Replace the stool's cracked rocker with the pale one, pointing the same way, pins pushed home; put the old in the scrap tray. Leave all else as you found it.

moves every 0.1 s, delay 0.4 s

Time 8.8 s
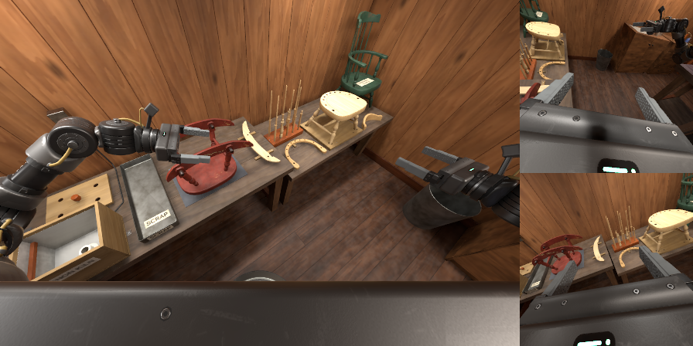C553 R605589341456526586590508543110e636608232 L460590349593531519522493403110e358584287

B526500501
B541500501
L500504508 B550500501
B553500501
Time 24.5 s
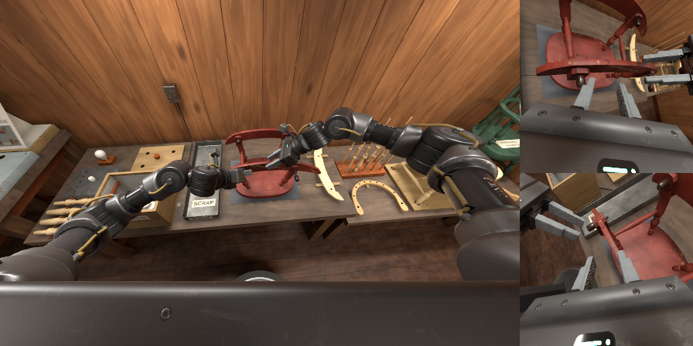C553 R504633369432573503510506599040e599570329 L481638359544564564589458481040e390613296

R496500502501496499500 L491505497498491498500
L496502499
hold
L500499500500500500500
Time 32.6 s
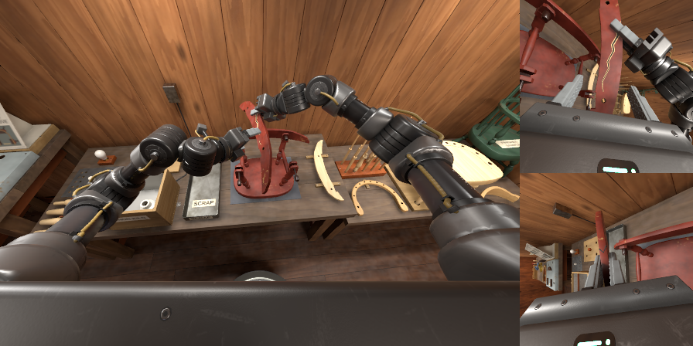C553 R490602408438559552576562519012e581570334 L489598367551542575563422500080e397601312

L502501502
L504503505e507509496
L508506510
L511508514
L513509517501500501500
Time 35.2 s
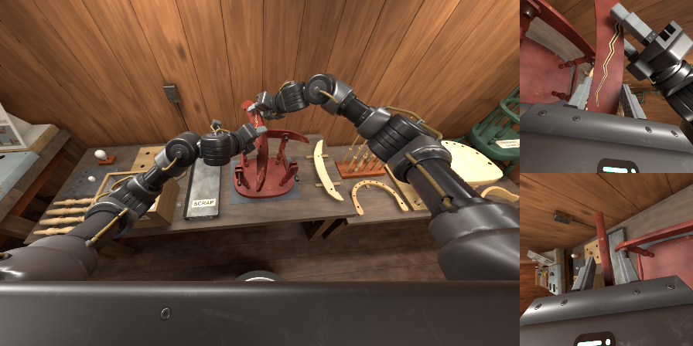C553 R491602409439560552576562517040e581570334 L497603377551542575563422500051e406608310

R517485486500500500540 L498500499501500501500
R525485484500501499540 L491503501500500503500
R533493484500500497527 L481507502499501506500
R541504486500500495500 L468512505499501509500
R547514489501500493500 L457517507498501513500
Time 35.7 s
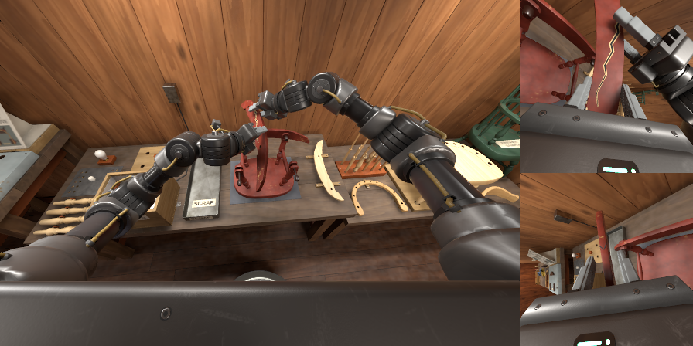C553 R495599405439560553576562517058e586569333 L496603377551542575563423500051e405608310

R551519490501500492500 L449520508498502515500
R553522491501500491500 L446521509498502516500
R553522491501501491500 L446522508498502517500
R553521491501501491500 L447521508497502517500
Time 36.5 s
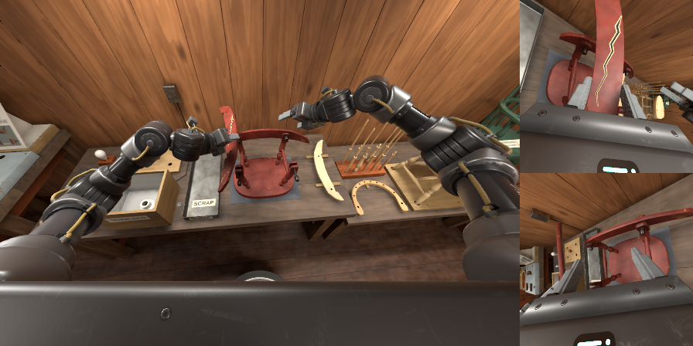C553 R531607397452568555587547518085e615570320 L464616382537561570586448500051e384596307

R549524492502501491500e523499478 L461531507498501513500
R545528493502500492500 L467535507499501512500
R540533494501500492500 L475541506499501510500
R536537496501501492500 L482546505499500509500
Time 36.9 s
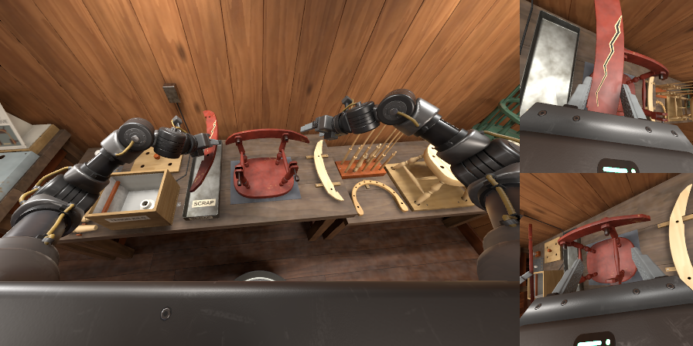C553 R554617393461573557592536518085e627571310 L442626385524571567595469499051e375593303

R529542497501501493500 L488550505500500507500
R523548498501501493500 L493554505500501506500
R519551499501501493500 L497556504500501505500
R515554499501501493500 L498555504500500505500
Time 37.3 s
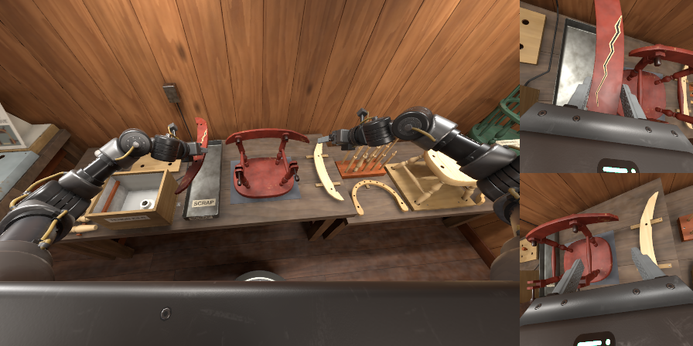C553 R574631391471576559596522518085e634573302 L428645388512576564599486498051e374596299

R514554500501500493500 L498552504500500505500
R513554500502500494500 L498545504500500505500
R513552500502501494500 L499533502500500503500
R511549499501501494500 L501519501500500501500
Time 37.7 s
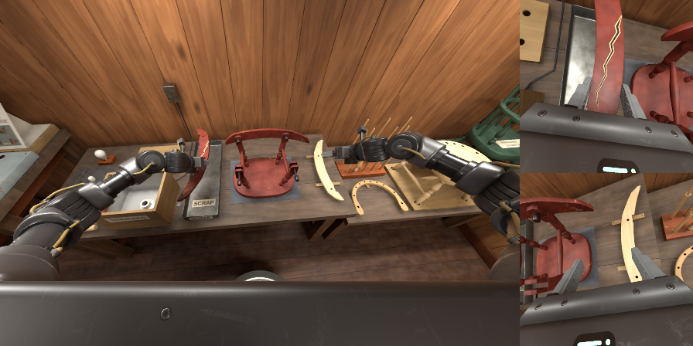C553 R582649390479577560598513517085e632582299 L426665390507577563600493496051e380604297

R508537500501500495500 L501507500
R505523499 L501501500500500501500
R503511499
hold
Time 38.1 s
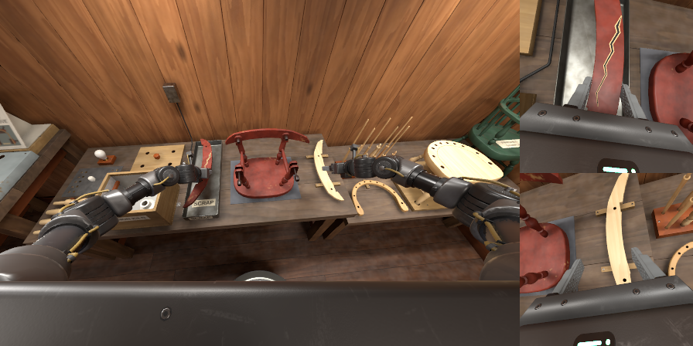C553 R588675390487578561599503517085e626592299 L425683392503578563600499496051e386608298

R500500500
hold
hold
hold
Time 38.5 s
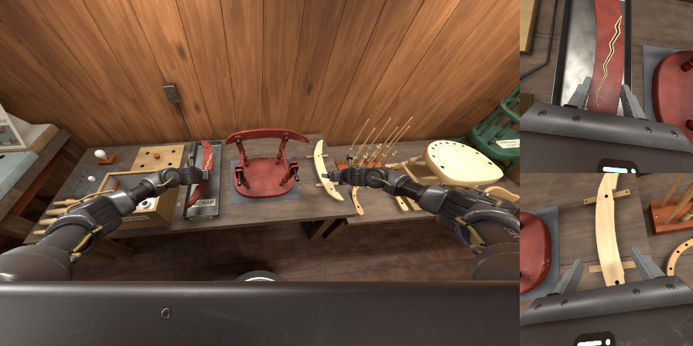C553 R590681390489578562599501517085e624595299 L425684392502578562600500496051e387609298

L500499499
R499499500
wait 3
R500504501 L500502500
R499510504500501499500 L500508500
R498521507 L500517500
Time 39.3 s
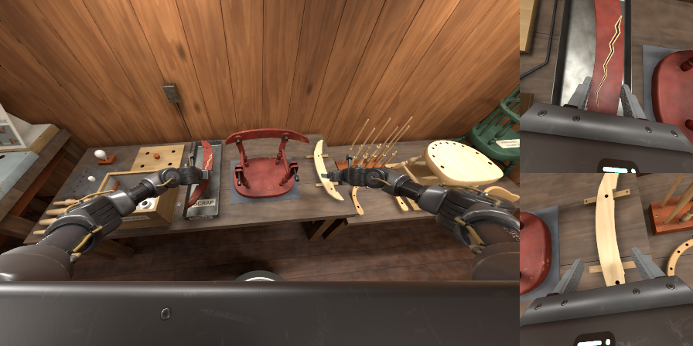C553 R590681390489578562599501517085e624595299 L425684392502578562600500496051e387609298

R498528510 L499524500
R498530512 L500530500
R498528514 L500531500501500500500
R498524515 L500525500
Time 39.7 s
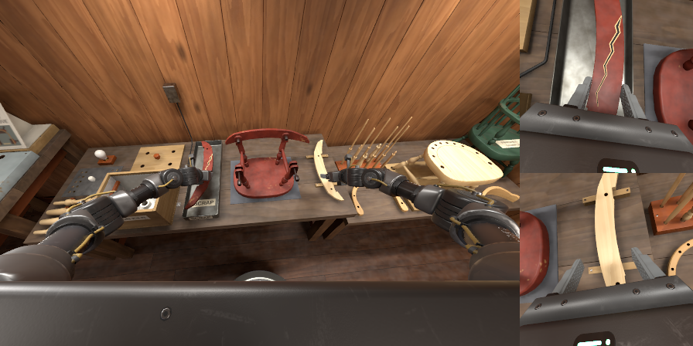C553 R589686392490578562599500516085e620598301 L425687392502578562600500496051e388610299

R498520514 L499518499
R498513511 L499509500
R498509507 L500503500
L500501500
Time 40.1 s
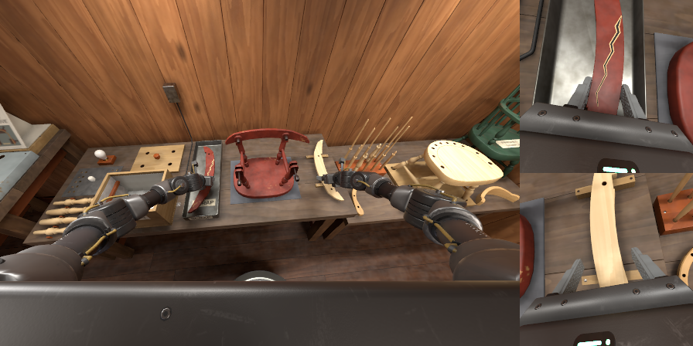C553 R588699399490578562599500516085e606605306 L425701392503578563600500496051e396614299

hold
hold
hold
R500500500500500500460 L500501500500500500521
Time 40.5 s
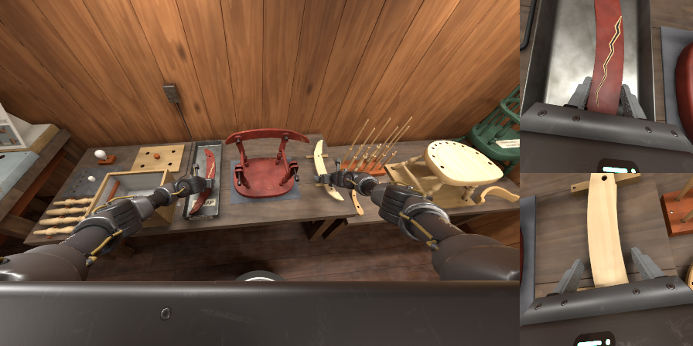C553 R587702401490578562599500516085e596607310 L425702392503578563600500496051e398615300

R500500500500500500460
R500500500500500500460
R500500500500500500460
R500500500500500500460
R500500500500500500460
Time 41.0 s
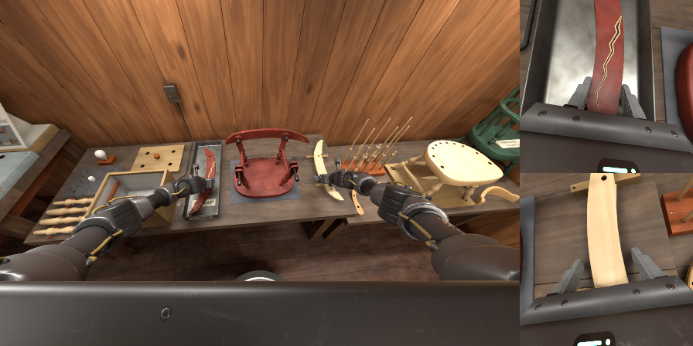C553 R587702401490578562599500516085e596607310 L425702392503578563600500496051e398615300

R500499500500500500490 L500499499
R500495500500500500490 L500495498
R500488500500500500490 L500489495
R500475500 L499479490
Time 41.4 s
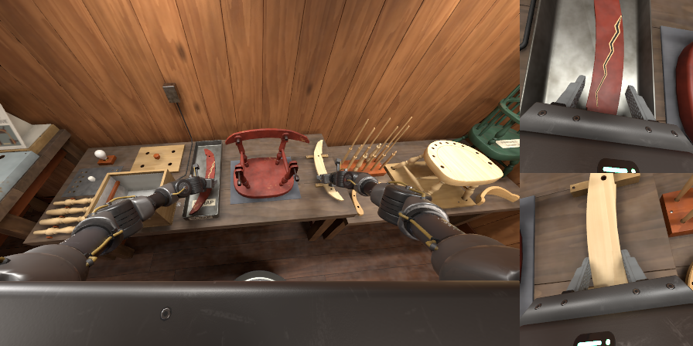C553 R588702401490578562599500516052e596607310 L425702392503578563600500496072e398615300

R498464500501500502500 L499470486500500500468
R497453500501501504500 L500462485500500499500
R495448499501501506500 L502457487500501498500
R493444500501501508500 L506451493499501496500
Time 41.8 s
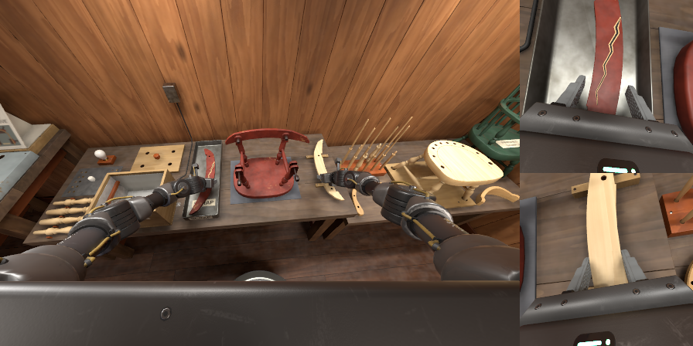C553 R587699401490578561599500516052e602604308 L425699390502578563600500496072e393614297

R493444500500501509500 L509448499498501494500
R493443501500501509500 L510445503498501492500
R493443501500501508500 L511445504498501492500
R491443500501501508500 L511445504498501492500
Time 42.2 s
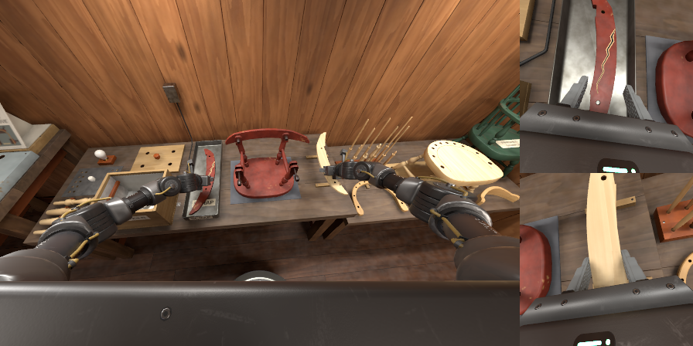C553 R585676401485577562599507514052e618595306 L426680385505578563600497496042e380608294

R489444500501501509500 L512444504498501492500
R485449499500501509500e510479500 L513445505498500492500
R480453499500502510500e507481502 L516446506498500492500
R472460499500502510500 L520451508498501491500
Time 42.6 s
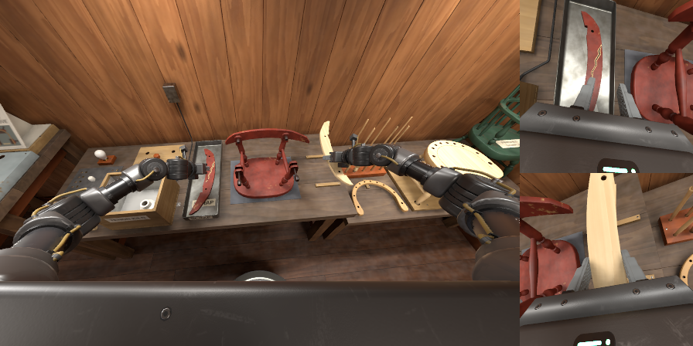C553 R583655401478575562598518512052e627584304 L430660386513578561599488495040e376600297

R466465498501501511500 L524455510498501491500
R458472498501501511500 L530460512497501492500
R452477497501502512500 L536465514498501492500
R447481496500502513500 L542470516498501492500
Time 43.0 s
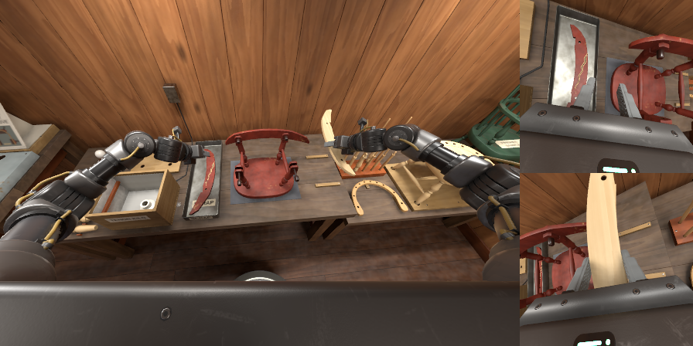C553 R576635400470572563595531510052e630577305 L436637388522577560597476494040e376591304

R445483496500502513500 L545474517498501492500
R443484496500502512500 L548475519498501492500e537493524
R444484496501502512500 L549478519498501491500
R443484495501501513500 L551478520499501491500
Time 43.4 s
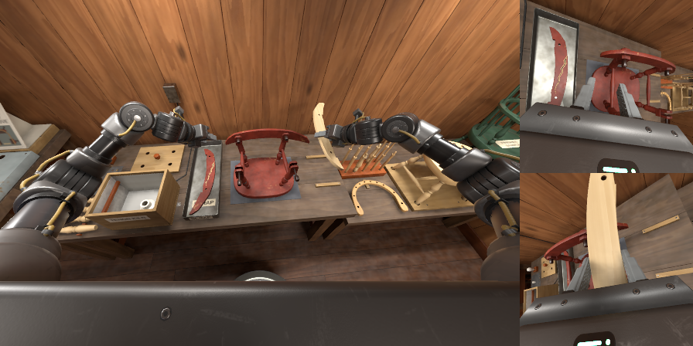C553 R555623399459565564587548507052e625579308 L451619394534575557593463494040e385585315

R444484495501501513500 L550477520499501492500
R444483496501502512500 L550477519499501492500
R446484496501502512500 L548478518499501492500
R453486496501502511500 L542481516499500493500
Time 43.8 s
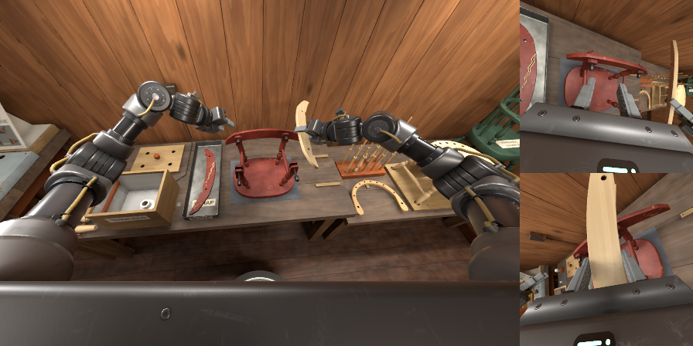C553 R534617397451558565579561504052e616584314 L469611402543572554588452494040e401581325

R463489496500501508500 L534483514499500494500
R478492497500500505500 L522489509500500496500
R491496499 L510495503500500498500
L503498501
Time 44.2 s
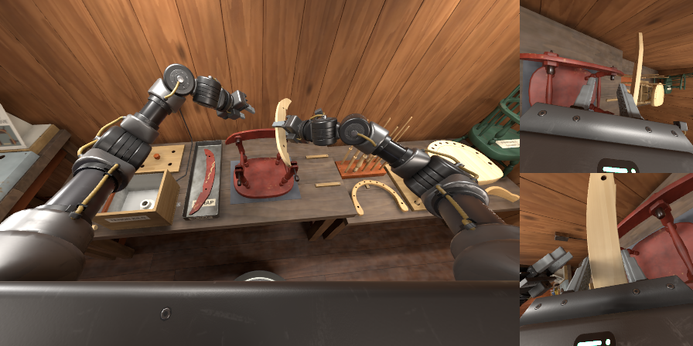C553 R508610395443547567565576502052e604590318 L492601411553567552581442494040e417574332

R499499499501500500500
hold
hold
hold
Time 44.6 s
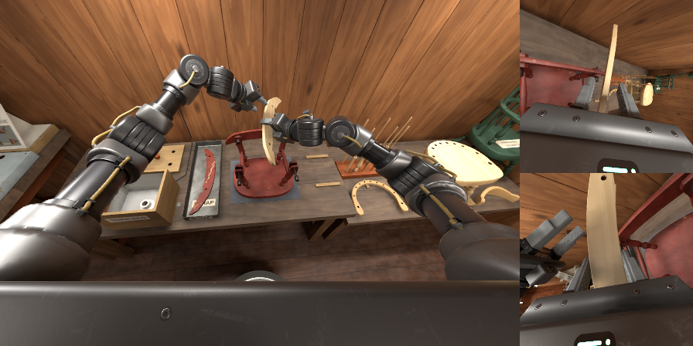C553 R502608395441545567562579501052e600591320 L498598414555566552579438494040e423572333

hold
L499500499
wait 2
L500500500
hold
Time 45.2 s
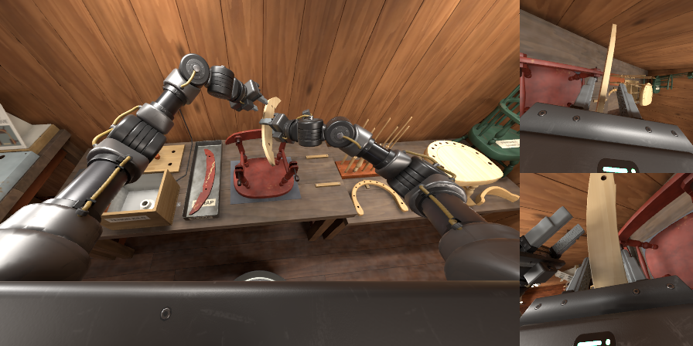C553 R502608394441545567562579502052e600591320 L498598414555566552579438494040e422572333

hold
L502502501
L504504503
L508508507
L511512511
L514516513
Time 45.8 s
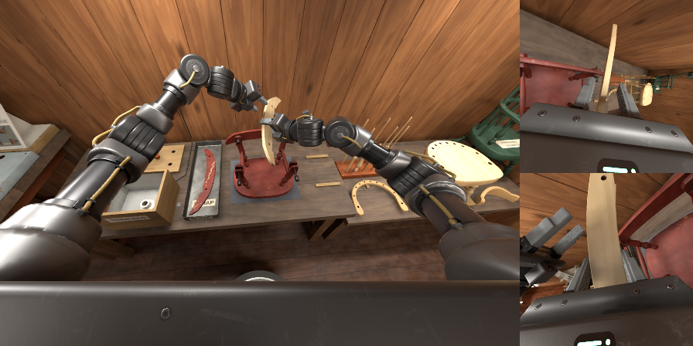C553 R502608394441545567562579502052e600591320 L498598414555566552579438494040e423572333

L514516513
L511513511
L507508507
L504503503
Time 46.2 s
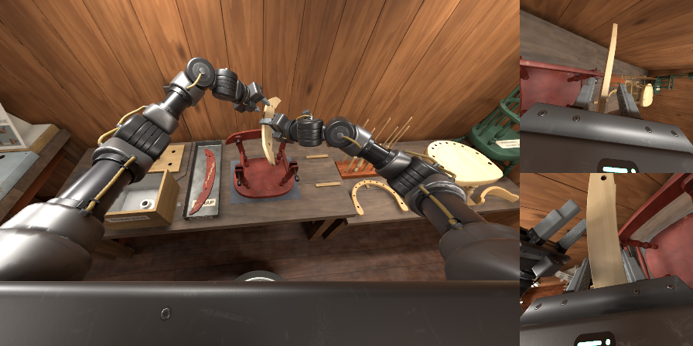C553 R502608394441545567562579502052e600591320 L502602418555566551579438494040e429571334

hold
hold
L499499499501500500460
hold
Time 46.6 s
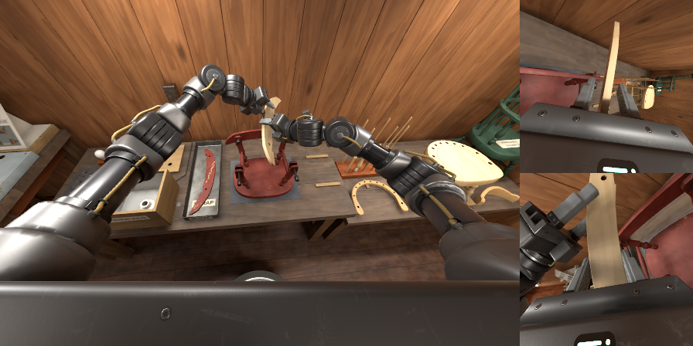C553 R502608394441545567562579502052e600591320 L506607422555566552579439494040e435570334

L500500500
hold
hold
hold
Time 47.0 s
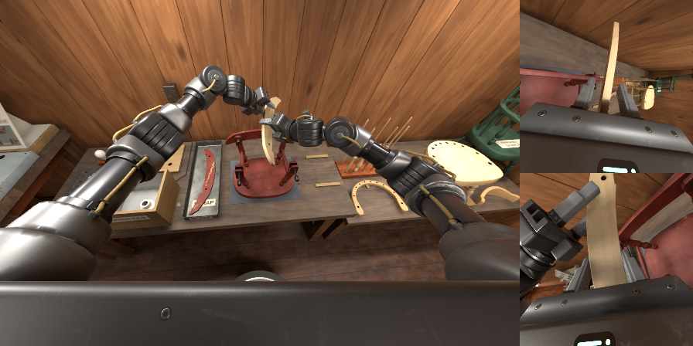C553 R502608394441545567562579502052e600591320 L506607422555565552579439494033e434571334

R500499500500501500528
L499499499500500500500
hold
hold
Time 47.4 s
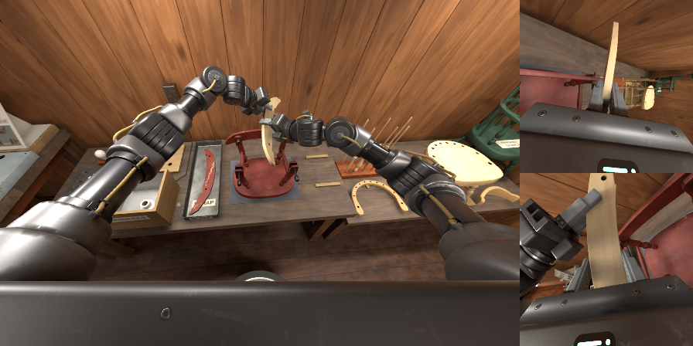C553 R502608394441545567562579502052e600591320 L506607422555565552579439494012e434570334

hold
hold
R500500499
R503498496
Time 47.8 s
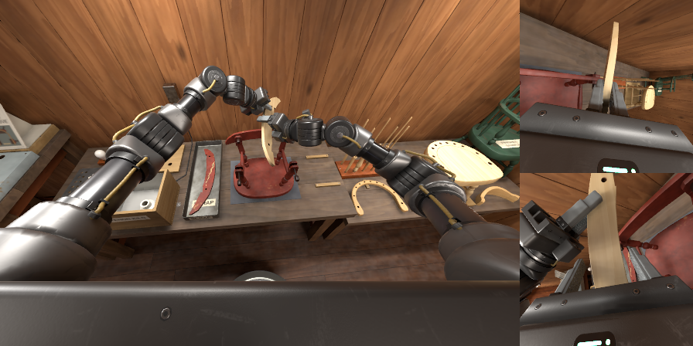C553 R502608395442545568562579501080e599591320 L506607422555565552579439494012e434571334

R507495492500500500460
R513491485500500500460 L501499499
R518489478501499499460
R523494472502497497460 L502500495501503501500
R526504469504495494460 L504501491503506503500
R528515466506492490460 L505503486505509505500
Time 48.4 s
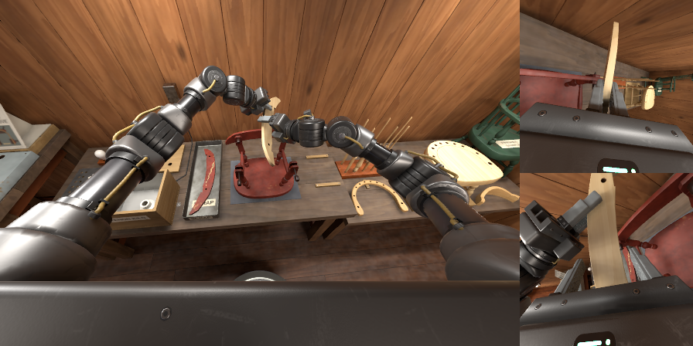C553 R505606391442545568562579501077e603590318 L506607422555565552579439494012e434571334

R529523464507491487466 L507503482506512507500
R530527463507490485500e534499470 L508504479507515507500
R530527463508490485500e532499467 L509504478507516507500
R530528463508490486500e531501464 L508504478507515508500
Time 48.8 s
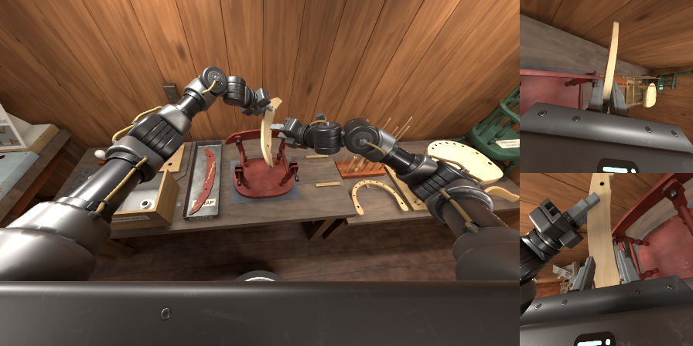C553 R514606380441546567566574508027e616590310 L507608419556565551580441487012e433572334

R529528464508490486500 L509503478507515508500
R529528465507490486500 L509503478508516508500
R527526467507490487500 L509504478508516508500
R522523473507491488500 L508504478507515508500
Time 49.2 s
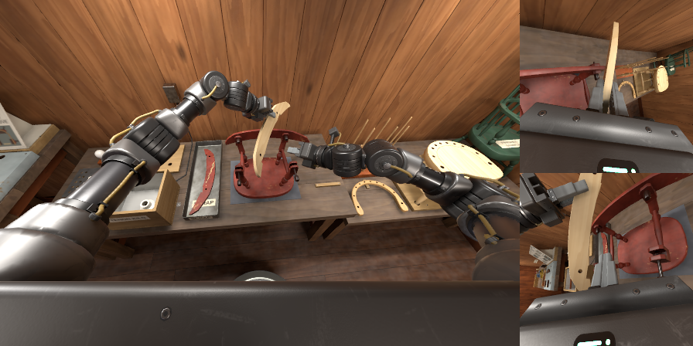C553 R529619363442551564579554528000e630590296 L511610410559567545580455461012e429574333

R516521479506492489500 L508504478507515508500
R510519485505493491500 L508504478508516508500
R505515492504495493500 L508505479507516508500
R500513497503496494500 L508505478507516508500
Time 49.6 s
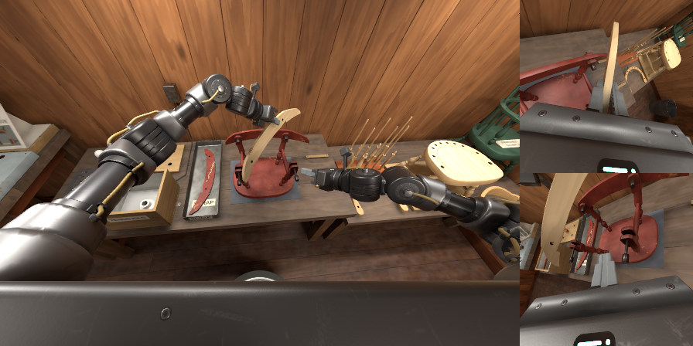C553 R540630350444555561583535545000e639589282 L515612401561569539573470439012e428574333

R496511501503497495500 L508504478508516508500
R494510503503497495500 L508504478508515508500
R494509503502497496500 L507504478507515508500
R494509503502497496500 L508504478507516508500
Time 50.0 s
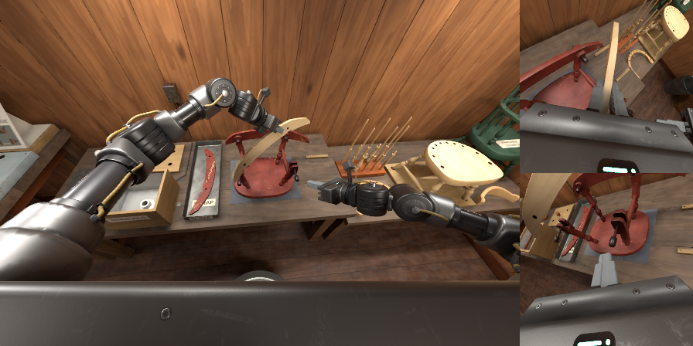C553 R543637345445558560582522553000e641591277 L519614391561573533559486421012e427572334

R494509503502497495500 L508505478508516508500e506497501
R495509503503497495500 L507506480508515508500e507500500
R495509503503497496500 L505510483507513507500e506500500
R494510503502497496500 L504516487505511506500e505503499
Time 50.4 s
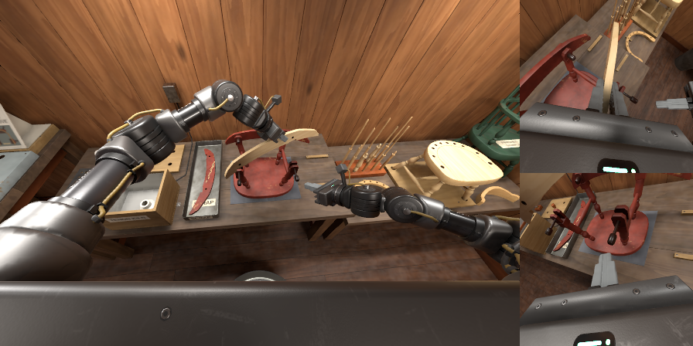C553 R541640347446559560581516557000e638594279 L522616383559576528543500410012e428571334

R494509503502497496500 L503521491504509505500
R494509503502497496500 L501526496504507504500
R495508503502497496500 L500527499503506503500
R496506503502498497500 L499521500502504502500
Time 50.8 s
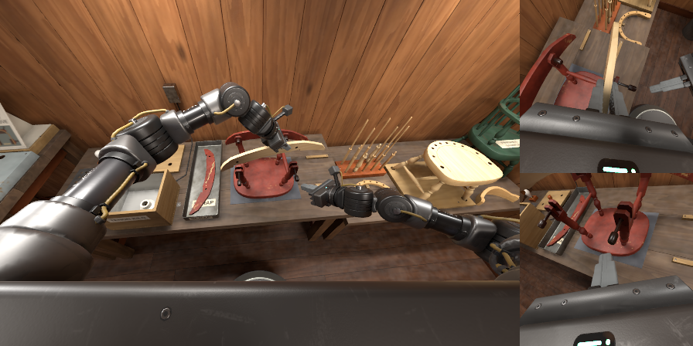C553 R538646348447560560578507562000e635598281 L525621375556579524520515403012e431572334

R497504502501499498500 L499514499501502501500
L499506500
hold
L500499500500500501500
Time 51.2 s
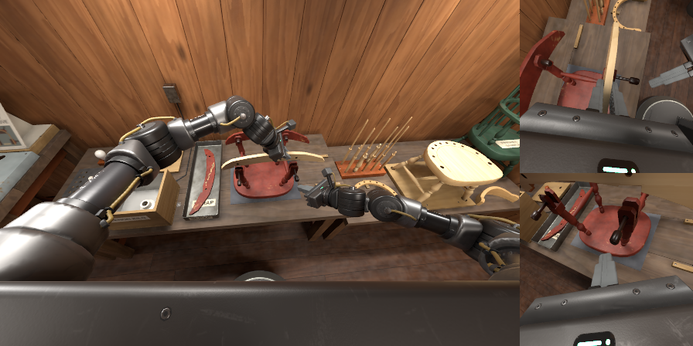C553 R537649349448561559576502565000e632600282 L525631374554581522511520403012e432576333

hold
hold
L499502499
L499505499501501500500
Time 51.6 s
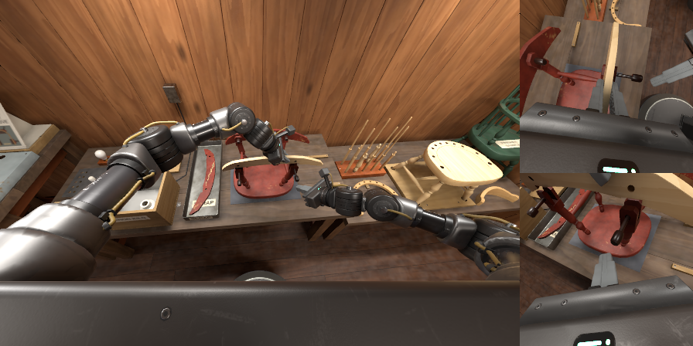C553 R536650350448562559576501565000e632601282 L525633374554581522510520403012e432577332

L500506499
L500505499
L500504498
L500502498499500500500
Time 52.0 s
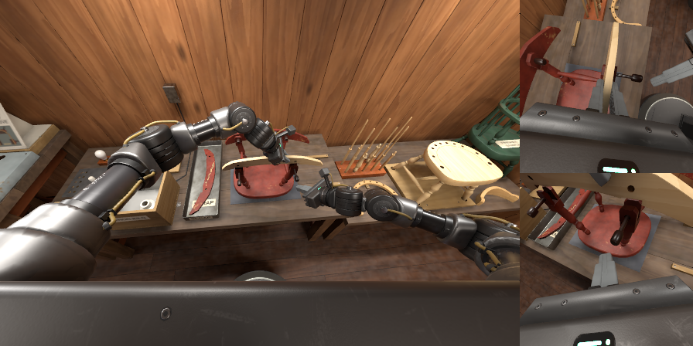C553 R536649350448562559576501565000e632601282 L525634374554581523509521403012e432577332

L500501499497500500500
L500501499495500500500
L500502500492500500500
L500504501490500499500
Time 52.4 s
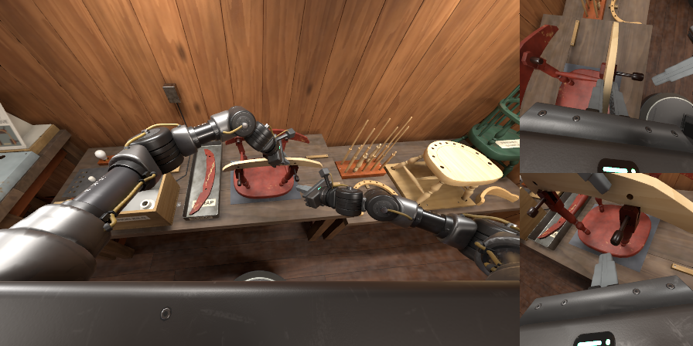C553 R536649350448562559576501565000e632601282 L525636373554581523509521403012e432578332

L500506501490500499500
L499507501492500500500
L500508501494501500500
L500510500496500500500
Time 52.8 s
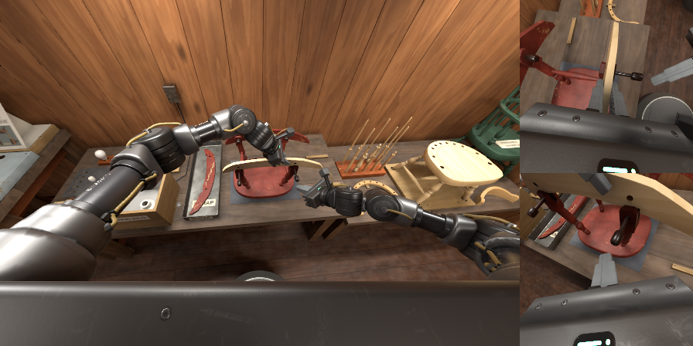C553 R536649350448562559576501565000e632601282 L525637374555582514510510401012e435577332

L500510500
L499510500
L499508500
L500505500
